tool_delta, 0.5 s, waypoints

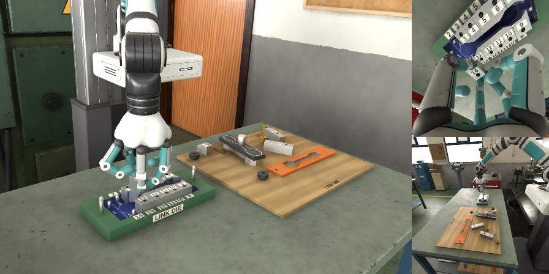R -103 362 661, 0 100 1, 65 0 -76, 18, tips 0 -27 146, 26 -8 108, 7 8 146, -9 10 146, -25 -9 108. Base. Camera 457, 2 36 93, 100 -6 0

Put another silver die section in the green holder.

R479497517500500503485t500510495i500500500m496492495r503493496l500500500 B500500500
